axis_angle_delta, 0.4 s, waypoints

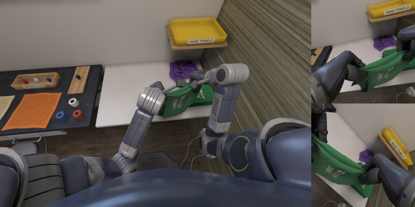R 436 -240 1073, 2 -5 -100, 98 21 1, 2, tips 16 35 126, 22 53 126, 2 51 127, -13 48 122, -28 49 110. L 402 -88 1073, 9 -41 -91, -98 -21 0, 2, tips 14 -35 125, 21 -52 126, 1 -52 126, -13 -47 121, -27 -49 109. Base. Head -6 60. Camera 99 -9 1536, 50 -5 -87, -11 -99 0

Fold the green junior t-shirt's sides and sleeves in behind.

right position: 0.1 -3.1 0.0; rotation: 0.08 0.19 0.98 1.9; gripper: 0.0; thumb: 0.6 5.0 -3.0; index: -0.4 -2.8 -1.5; middle: 0.3 -1.6 -0.9; ring: 0.0 0.0 -0.1; little: 0.0 0.1 0.0
left position: -0.3 -3.2 0.1; rotation: -0.07 0.05 1.00 1.9; gripper: 0.0; thumb: 0.7 -4.8 -2.8; index: -0.3 2.8 -1.5; middle: 0.3 1.4 -0.8; ring: 0.0 0.0 0.0; little: 0.0 0.0 0.0
base: 0.0 0.0 0.0
